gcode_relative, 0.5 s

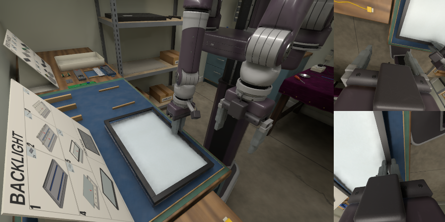R 411 -57 872, 4 -4 -100, -96 27 -5, 14. L 464 158 1011, 1 1 -100, -26 -97 -1, 94. Base. Camera 841 212 1306, -66 -50 -57, -63 78 5

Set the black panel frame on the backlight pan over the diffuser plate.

T1 G91 G1 X4.7 Y-6.3 Z-2.7 A1.2 B0.7 C0.3 S0.5
T2 G91 G1 X-0.3 Y0.1 Z0.1
